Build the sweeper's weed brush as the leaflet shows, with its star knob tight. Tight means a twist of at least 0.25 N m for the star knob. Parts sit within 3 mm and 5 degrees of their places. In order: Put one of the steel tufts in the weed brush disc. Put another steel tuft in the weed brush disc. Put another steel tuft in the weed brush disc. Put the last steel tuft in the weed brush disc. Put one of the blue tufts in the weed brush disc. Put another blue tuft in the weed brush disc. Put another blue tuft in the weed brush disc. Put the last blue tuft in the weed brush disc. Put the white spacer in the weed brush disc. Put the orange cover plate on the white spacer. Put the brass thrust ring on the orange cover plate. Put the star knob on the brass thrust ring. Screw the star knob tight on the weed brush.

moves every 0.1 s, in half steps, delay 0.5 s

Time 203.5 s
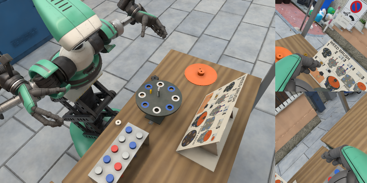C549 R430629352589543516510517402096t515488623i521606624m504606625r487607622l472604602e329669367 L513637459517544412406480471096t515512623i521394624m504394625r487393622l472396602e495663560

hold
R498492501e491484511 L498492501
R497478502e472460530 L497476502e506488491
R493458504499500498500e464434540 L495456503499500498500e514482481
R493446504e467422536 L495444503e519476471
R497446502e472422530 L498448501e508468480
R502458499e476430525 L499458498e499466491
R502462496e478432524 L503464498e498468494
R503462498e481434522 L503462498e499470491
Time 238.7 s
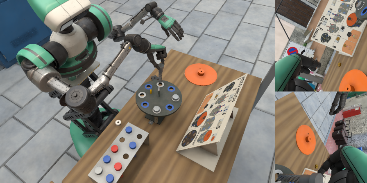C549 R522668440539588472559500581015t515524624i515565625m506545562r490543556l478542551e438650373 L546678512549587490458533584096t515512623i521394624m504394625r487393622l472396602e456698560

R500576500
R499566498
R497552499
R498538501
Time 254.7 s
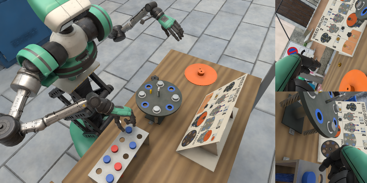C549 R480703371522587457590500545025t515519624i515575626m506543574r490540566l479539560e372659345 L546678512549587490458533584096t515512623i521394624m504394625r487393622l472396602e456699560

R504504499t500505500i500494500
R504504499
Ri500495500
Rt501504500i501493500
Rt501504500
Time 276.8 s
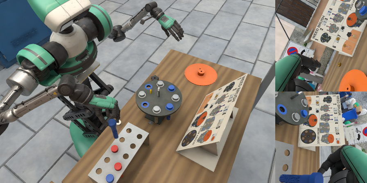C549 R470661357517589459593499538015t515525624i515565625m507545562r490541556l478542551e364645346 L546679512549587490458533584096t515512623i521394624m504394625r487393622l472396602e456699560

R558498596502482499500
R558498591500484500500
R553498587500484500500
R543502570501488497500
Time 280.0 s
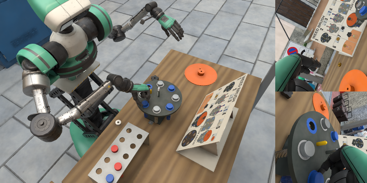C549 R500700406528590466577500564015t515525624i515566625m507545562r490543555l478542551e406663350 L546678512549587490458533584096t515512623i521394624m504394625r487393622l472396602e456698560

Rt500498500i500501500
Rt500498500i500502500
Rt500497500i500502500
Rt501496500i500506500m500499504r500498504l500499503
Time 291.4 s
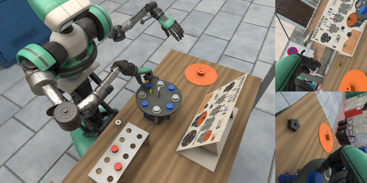C549 R506700436539588473559499581020t515523624i515570626m506545564r490542557l478541552e425661361 L546678512549587490458533584096t515512623i521394624m504394625r487393622l472396602e456698560

R499496498m500500501r500500502
R499472498m500500501
R499444498r500499501l500500501
R497412492500502500500r500499501
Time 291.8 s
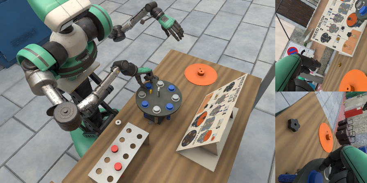C549 R506700436539588473559499581027t515518624i515576626m506543571r490541563l478540556e425661361 L546678512549587490458533584096t515512623i521394624m504394625r487393622l472396602e456698560

R492398481501504497500
R477414451502508496500
R460446421505514497500e429476451
R447474398507518496500
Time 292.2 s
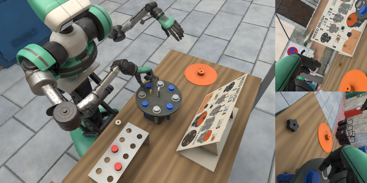C549 R506696436539588473559499581027t515518624i515576625m506543574r490541565l479539559e425660361 L546678512549587490458533584096t515512623i521394624m504394625r487393622l472396602e456698560

R444488393506520494500
R444500393507520496500
R446502392507520496500
R446502392507520496500
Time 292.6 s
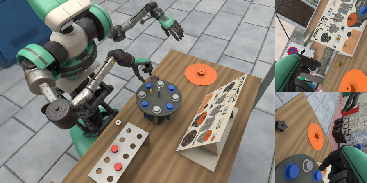C549 R503679430539588472562497578027t515518624i515576625m506543574r490540566l479539560e423652358 L546679512549587490458534584096t515512623i521394624m504394625r487393622l472396602e456698560

R444500393506520494500
R444500393507520496500
R446500392507520496500
R446500392508520494500
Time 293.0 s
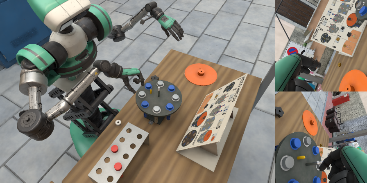C549 R493677411539587471571491570027t515518624i515576625m506543574r490540566l479539560e401652347 L546678512549587490458533584096t515512623i521394624m504394625r487393622l472396602e456698560

R446500392508518494500
R446500392507518496500
R446500392506520494500
R446502392506520494500
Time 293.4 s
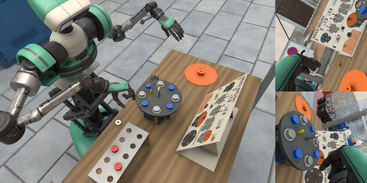C549 R481677387539587470580484558027t515518624i515576625m506543574r490540566l479539560e375651344 L546678512549587490458533584096t515512623i521394624m504394625r487393622l472396602e456698560

R445500390506520494500e429482542
R444500390507520496500e442490539
R446500392508520494500
R448500395508518494500
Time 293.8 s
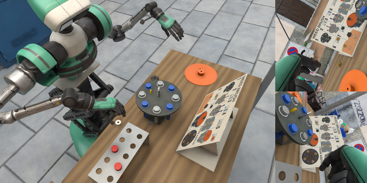C549 R471677368539587470585479548027t515518624i515576625m506543574r490540566l479539560e351646350 L546678512549587490458533584096t515512623i521394624m504394625r487393622l472396602e456698560

R451500400507518496500
R460500418504514495500
R471500442503512498500
R485500469
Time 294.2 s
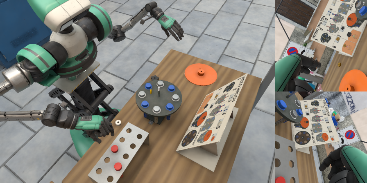C549 R459677344538587468590473533027t515518624i515576625m506543574r490540566l479539560e337642358 L546678512549587490458533584096t515512623i521394624m504394625r487393622l472396602e456698560

R493500490
hold
hold
B500502498
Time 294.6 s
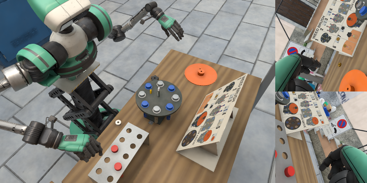C549 R450677325538587468592468522027t515518624i515576625m506543574r490540566l479539560e331641363 L546678512549587490458533584096t515512623i521394624m504394625r487393622l472396602e456698560

B499508492
B497517484
B495526475
B494534467
B494542459
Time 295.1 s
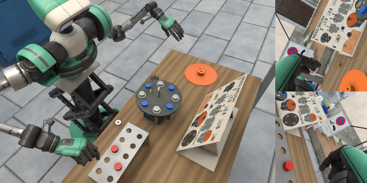C549 R448677323537587468593468520027t515518624i515576625m506543574r490540566l479539560e331641363 L546678512549587490458533584096t515512623i521394624m504394625r487393622l472396602e456698560

B493548453
B493552449
B492555446
B492557444
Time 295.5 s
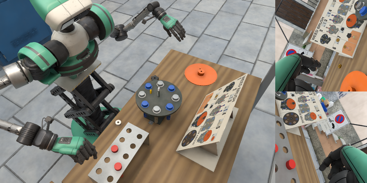C549 R444678326536587466593468516027t515518624i515576625m506543574r490540566l479539560e329641371 L549678511548587488461533586096t515512623i521394624m504394625r487393622l472396602e462698563

B492557444
B493554447
B493551450
B494546455
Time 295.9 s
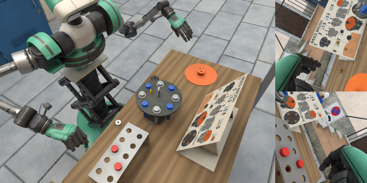C549 R435677337532587463594468506027t515518624i515576625m506543574r490540566l479539560e324641397 L559678510547587483471533590096t515512623i521394624m504394625r487393622l472396602e480698571

B494540461
B495532469
B496523477
B498514485
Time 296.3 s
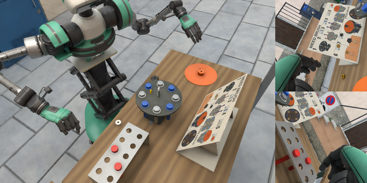C549 R424677354526587458594468492027t515518624i515576625m506543574r490540566l479539560e324641430 L573678506543587476485534593096t515512623i521394624m504394625r487393622l472396602e504698578

hold
hold
hold
hold
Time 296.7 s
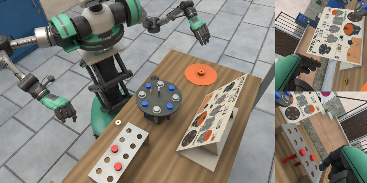C549 R417677369520587455593468480027t515518624i515576625m506543574r490540566l479539560e326641454 L584679501540587470497534594096t515512623i521394624m504394625r487393622l472396602e522698581

hold
hold
hold
hold
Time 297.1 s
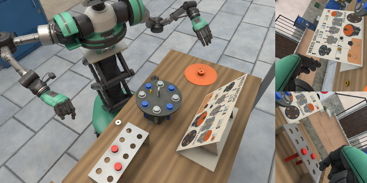C549 R415677372519587454592468477027t515518624i515576625m506543574r490540566l479539560e327641459 L586679499539587469499533594096t515512623i521394624m504394625r487393622l472396602e526698581

R510512506506506497500
R523526516515514495500
R539546525524522491500
R549556531529528487500
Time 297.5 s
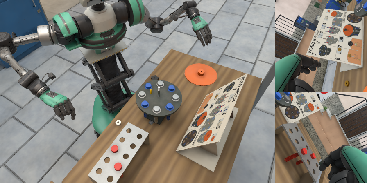C549 R415677372519587454592468477027t515518624i515576625m506543574r490540566l479539560e327641459 L586678499539587469499533594096t515512623i521394624m504394625r487393622l472396602e526698581

R556566535535532484500
R559570537538534483500
R561572538538536483500
R561572538538536483500
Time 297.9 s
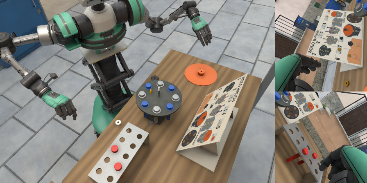C549 R417680373519589458590468472027t515518624i515576625m506543574r490540566l479539560e328640458 L586678499539587469499533594096t515512623i521394624m504394625r487393622l472396602e526698581

R559572537538538483500
R559574537539538481500
R559574537538538483500
R559574537538536483500
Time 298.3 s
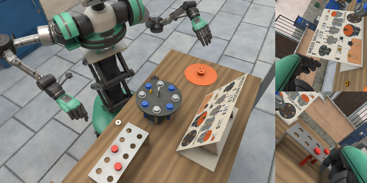C549 R427693380521594475579468447027t515518624i515576625m506543574r490540566l479539560e330641452 L586678499539587469499533594096t515512623i521394624m504394625r487393622l472396602e526698581

R554566534535532484500
R546560532531530486500
R534546525525524489500
R525532517516516493500
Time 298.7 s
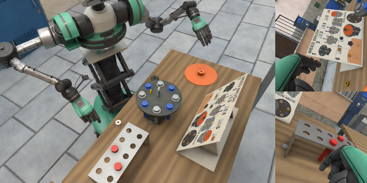C549 R438706387527596492562476425027t515518624i515576625m506543574r490540566l479539560e336647443 L586678499539587470499533594096t515512623i521394624m504394625r487393622l472396602e526698581

R514516508509508496500
hold
hold
hold
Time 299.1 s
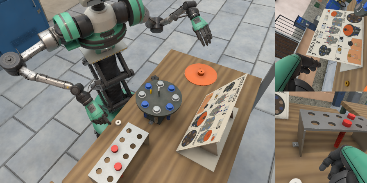C549 R451722396539591510539493408027t515518624i515576625m506543574r490540566l479539560e344655435 L586678499539587470499533594096t515512623i521394624m504394625r487393622l472396602e526698581

hold
R508514502
R519532504498500499500e520514486
R524544507
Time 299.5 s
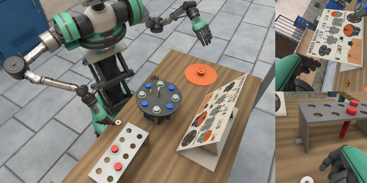C549 R455726398544589514531500405027t515518624i515576625m506543574r490540566l479539560e347658432 L586678499539587470499533594096t515512623i521394624m504394625r487393622l472396602e526698581

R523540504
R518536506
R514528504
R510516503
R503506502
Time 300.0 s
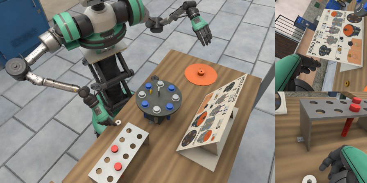C549 R456729399544589514531499405027t515518624i515576625m506543574r490540566l479539560e348659431 L586678499539587469499533594096t515512623i521394624m504394625r487393622l472396602e526698581

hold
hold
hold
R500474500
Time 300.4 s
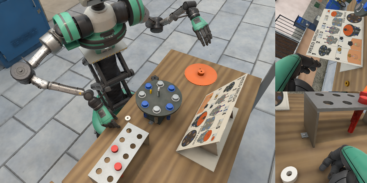C549 R461736400544589513531499405027t515518624i515576625m506543574r490540566l479539560e353664429 L586678499539587470499533594096t515512623i521394624m504394625r487393622l472396602e526698581

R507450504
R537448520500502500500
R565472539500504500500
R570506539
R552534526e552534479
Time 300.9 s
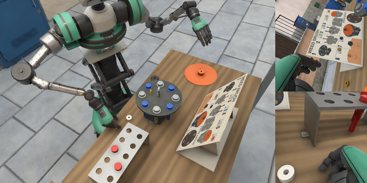C549 R461737400544589513531499405027t515518624i515576625m506543574r490540566l479539560e353664429 L586678499539587469499533594096t515512623i521394624m504394625r487393622l472396602e526698581

R532544512
R521538508
R510522503
hold
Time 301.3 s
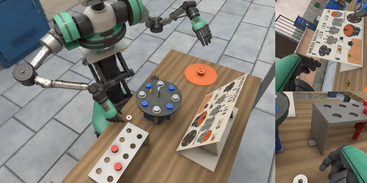C549 R469729405544589513530499405027t515518624i515576625m506543574r490540566l479539560e356665427 L586678499539587469499533594096t515512623i521394624m504394625r487393622l472396602e526698581

hold
hold
Rt500503500i500498500
Rt500505500i500496500
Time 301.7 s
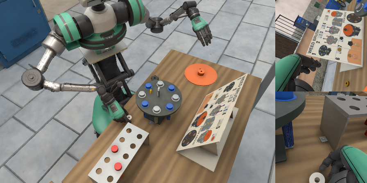C549 R476736407544589513530499404027t515518624i515576625m506543574r490540566l479539560e364671424 L586678499539587470499533594096t515512623i521394624m504394625r487393622l472396602e526699581

hold
Rt500504500i500496500
Rt500504500i500496500
Rt499504500
Rt499504500i499496500
Rt499505500
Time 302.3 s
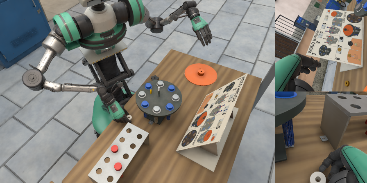C549 R476737407544589513529499404024t515519624i515574625m506543574r490540566l479539560e365671424 L586678499539587469499533594096t515512623i521394624m504394625r487393622l472396602e526698581

Rt499505500i500496500
Rt500503499
Rt500508498i502492498m500500498r500501498l500500498
Rt500513496i502487496m500500497r500500497
R502496501t500510498i501491498m500500497r500500497l501500497
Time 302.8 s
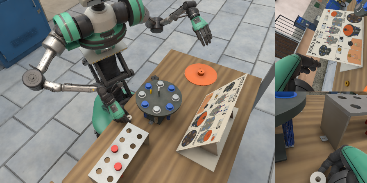C549 R476737407544589513529499404016t516525625i515568625m506543574r490540566l479539560e365671424 L586678499539587469499533594096t515512623i521394624m504394625r487393622l472396602e526698581

R500478500t500505499i500496499m500500497r500500497
R500454500500498500500m500500497r500500497l501501498
R501424498500490500500m500500497r500500497l500500498
R501404498499482502500m500500497l500500498
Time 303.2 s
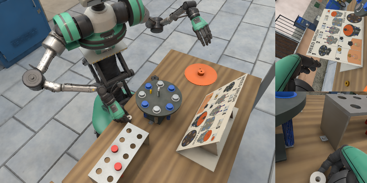C549 R476737407544589513529499404014t516526624i516567625m506543573r490540565l479539559e365671424 L586678499539587469499533594096t515512623i521394624m504394625r487393622l472396602e526698581

R502388497499474502500t501506499i501494499m500500497r500501498l500500498
R502384497502468501500t501505499m500501498e479440497
R502380497500466500500t501506499l500501499e482442499
R502380497500466500500t501507498i501492498m500501499r499501498l500501499e487450499
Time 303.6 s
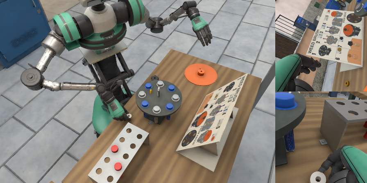C549 R476732407544589513530499405014t515526624i515568625m507543569r490540561l479540556e364670424 L586678499539587470499533594096t515512623i521394624m504394625r487393622l472396602e526698581

R505380499500464500500t501506499i501494499m500501498l500501499e497462498
R511382497502464501500m500500499e510468492
R535392504502460501500t500505499i500495499r500501500e537472477
R561410511502456501500
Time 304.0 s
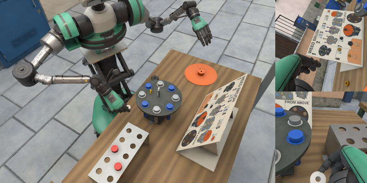C549 R476710407540589521547499412014t515526624i515567625m507544565r491541559l479540553e360660423 L586678499539587469499533594096t515512623i521394624m504394625r487393622l472396602e526698581

R590442516500456500500m500500501
R609468520500460500500t501505499
R617492525500464500500t501506499i501494499
R617496525500468500500t501508498i501492498
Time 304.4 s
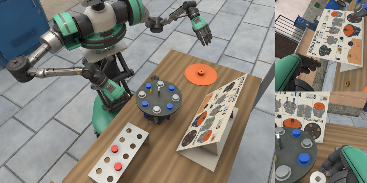C549 R477686407534589529567499426015t516526624i516567625m507545564r490542557l478541552e359652423 L586678499539587469499533594096t515512623i521394624m504394625r487393622l472396602e526698581

R611502524500470500500t501509498i501491498m500500499r500500499l500501499e618500493
R597504520498474499500t501510497i501489497m500500498
R565516513498482499500t501511497i502488497r500501499
R531526507t501513497i502487496r500501499
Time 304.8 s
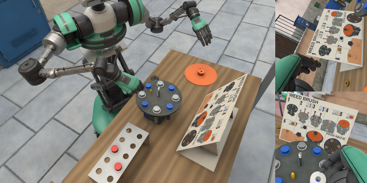C549 R495675411524589538585499448015t516526624i515567625m507545565r490542558l478541552e377649415 L586678499539587470499533594096t515512623i521394624m504394625r487393622l472396602e526698581

R507522500
Rt501508498i502492498
Rt501505499i501496499
Rm500500501r500500501
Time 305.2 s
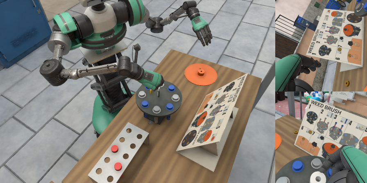C549 R514675415516589542594500465014t516527624i515567625m507545564r490542557l478542552e401650413 L586678499539587470499533594096t515512623i521394624m504394625r487393622l472396602e526698581

Rr500499501l501499501
R499506502t500505499m500500502
R500518504
R500528504
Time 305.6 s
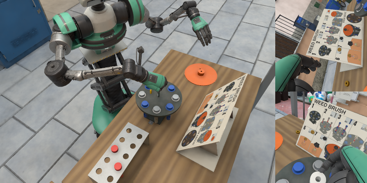C549 R518678416515589542595499468014t516526624i515567625m507545563r490543556l478542551e405651414 L586678499539587470499533594096t515512623i521394624m504394625r487393622l472396602e526698581

R501528503
R500520500
R500510500
hold
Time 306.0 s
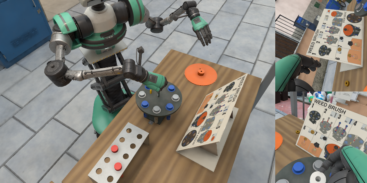C549 R518679416515589542595499468015t516526624i515567625m507544565r490542557l479541552e405652414 L586678499539587469499533594096t515512623i521394624m504394625r487393622l472396602e526698581

hold
hold
R500520500
R500542500
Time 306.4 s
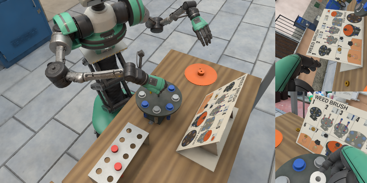C549 R518684417515589542595499468015t516526624i515567625m507545565r490542557l479541552e405654414 L586678499539587469499533594096t515512623i521394624m504394625r487393622l472396602e526698581

R499560502
R500558500
R499554502e498518503
R500544500e498512503
R500524500
